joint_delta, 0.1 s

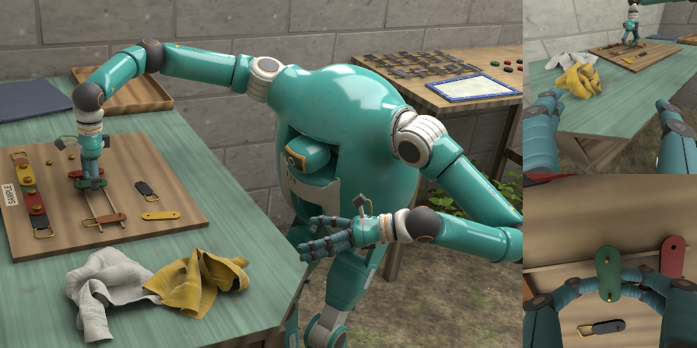R joints 98 76 -77 82 -81 86 -34, 557 -360 41, 0 1 -100, -47 -88 -1, 26, tips 0 -22 129, 12 21 130, -12 21 130. L joints 5 62 18 134 -74 47 -130, 400 204 104, 47 -82 -33, -88 -47 -8, 126, tips 0 75 145, 12 -74 147, -12 -74 147. Torso joints 436. Base. Camera 1355 812 850, -69 -55 -48, -66 75 9

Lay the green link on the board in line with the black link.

R509537499549511506375485t500504498i500497499m500497499 L500501502501500500501500 B500500500
